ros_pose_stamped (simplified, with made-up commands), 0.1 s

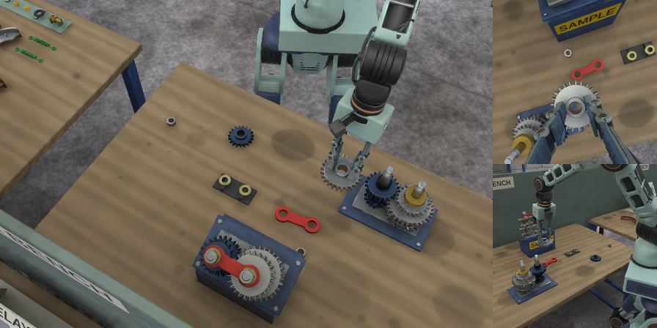R 543 43 221, 15 -8 -99, -49 -87 0, 34. Base. Camera 1111 -132 1131, -52 -3 -85, -6 100 0
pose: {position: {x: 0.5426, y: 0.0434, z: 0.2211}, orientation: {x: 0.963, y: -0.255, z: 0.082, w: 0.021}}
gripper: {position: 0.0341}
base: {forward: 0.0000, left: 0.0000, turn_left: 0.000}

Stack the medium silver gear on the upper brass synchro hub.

pose: {position: {x: 0.5487, y: 0.0938, z: 0.2350}, orientation: {x: 0.963, y: -0.257, z: 0.083, w: 0.021}}
gripper: {position: 0.0226}
base: {forward: 0.0000, left: 0.0001, turn_left: 0.000}
